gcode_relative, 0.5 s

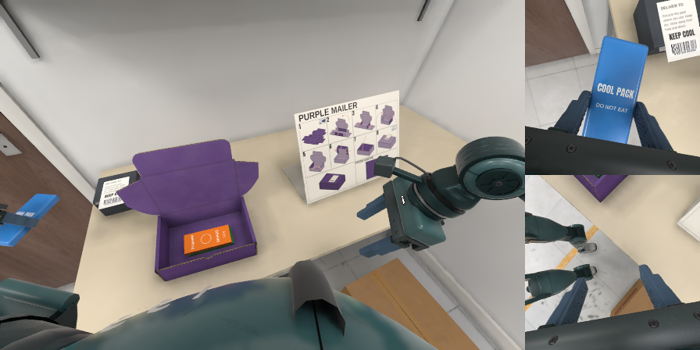R 344 -146 214, 3 38 -93, 100 -6 0, 71. L 259 639 150, 34 4 -94, 10 -100 -1, 60. Base. Head 11 46. Camera 109 15 582, 68 13 -72, 19 -98 0

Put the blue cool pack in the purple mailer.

T2 G91 G1 X0.0 Y0.0 Z0.0 A0.0 B0.0 C0.0 S53.7
M100 (base) -47.6 -2.9 14.4
